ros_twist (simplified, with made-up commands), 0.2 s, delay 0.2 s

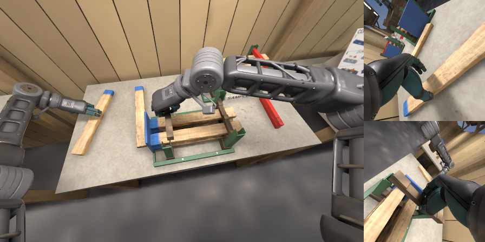R 484 -2 237, 27 0 -96, 1 100 0, 17, tips 15 30 124, 24 62 125, 6 62 125, -10 43 56. L 669 407 60, 32 -9 -94, 26 96 0, 65, tips 15 -7 124, 24 -87 125, 6 -87 125, -10 -41 66. Base. Head -10 60. Camera 226 -12 606, 49 -9 -87, -17 -98 0

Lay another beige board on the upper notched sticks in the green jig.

right_twist: {linear: {x: 0.002, y: 0.020, z: -0.001}, angular: {x: 0.00, y: 0.03, z: 0.02}}
right_gripper: {position: 0.002}
right_thumb: {thumb_x: 0.000, thumb_y: 0.000, thumb_z: 0.000}
right_index: {index_x: 0.000, index_y: 0.000, index_z: 0.000}
right_middle: {middle_x: 0.000, middle_y: 0.000, middle_z: 0.000}
right_ring: {ring_x: 0.000, ring_y: 0.000, ring_z: 0.000}
left_twist: {linear: {x: 0.000, y: 0.000, z: 0.000}, angular: {x: 0.00, y: 0.00, z: 0.00}}
left_gripper: {position: 0.065}
left_thumb: {thumb_x: 0.000, thumb_y: 0.000, thumb_z: 0.000}
left_index: {index_x: 0.000, index_y: 0.000, index_z: 0.000}
left_middle: {middle_x: 0.000, middle_y: 0.000, middle_z: 0.000}
left_ring: {ring_x: 0.000, ring_y: 0.000, ring_z: 0.000}
cmd_vel: {linear: {x: 0.000, y: 0.000}, angular: {z: 0.00}}
head: {pan: 0.00, tilt: 0.00}
